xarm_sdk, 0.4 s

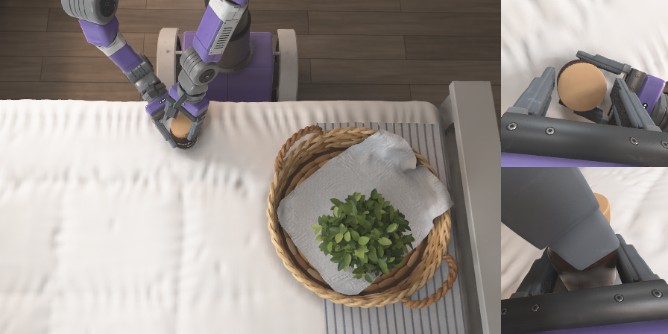R 510 -109 37, 77 58 -26, 60 -80 0, 70. L 504 -115 98, 27 -27 -92, -66 -75 2, 74. Camera 1059 25 1399, -32 3 -95, 1 100 3
right.set_servo_cartesian([509.6, -108.8, 36.7, -179.8, -75.1, 36.8])
right.set_gripper_position(637)
left.set_servo_cartesian([504.1, -115.3, 98.1, 178.6, -22.3, -40.9])
left.set_gripper_position(667)

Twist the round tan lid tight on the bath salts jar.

right.set_servo_cartesian([509.6, -108.9, 35.8, -180.6, -75.0, 37.6])
right.set_gripper_position(480)
left.set_servo_cartesian([505.5, -113.6, 97.6, 179.8, -5.0, -37.8])
